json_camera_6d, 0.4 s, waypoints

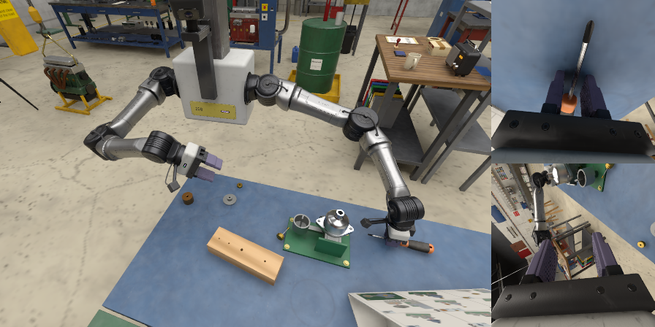R -97 20 701, 88 38 28, -47 62 63, 52. L 523 271 819, 17 75 64, 32 -66 68, 26. Base. Camera 787, -2 -72 -69
{"right": {"position": [-0.097, 0.020, 0.701], "rotation": [-0.066, 0.687, -0.724, -0.473, 0.617, 0.629], "gripper": 0.052}, "left": {"position": [0.523, 0.271, 0.819], "rotation": [-0.931, -0.096, 0.351, 0.324, -0.659, 0.679], "gripper": 0.026}, "base": [0.000, 0.000, 0.000]}

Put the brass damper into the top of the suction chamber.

{"right": {"position": [-0.097, 0.020, 0.701], "rotation": [-0.066, 0.687, -0.724, -0.473, 0.617, 0.629], "gripper": 0.052}, "left": {"position": [0.454, 0.200, 0.700], "rotation": [-0.981, 0.057, 0.184, 0.103, -0.649, 0.754], "gripper": 0.038}, "base": [0.000, 0.000, 0.000]}
